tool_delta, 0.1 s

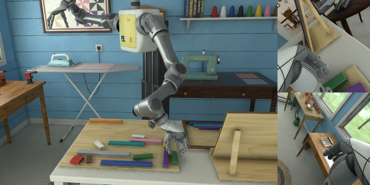R -570 56 1717, 0 100 0, -84 0 -54, 104, tips 9 -10 133, 25 112 135, 7 113 135, -11 113 131. L 151 560 871, 0 100 1, -100 0 8, 29, tips 15 -28 134, 26 -73 135, 7 -73 135, -11 -44 72. Base. Camera 604, -1 31 95, 100 2 0

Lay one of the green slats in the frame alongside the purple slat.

R500501500500500500500 L507501501500500500497t500498499i500501499m500502500r500500500 B500500500
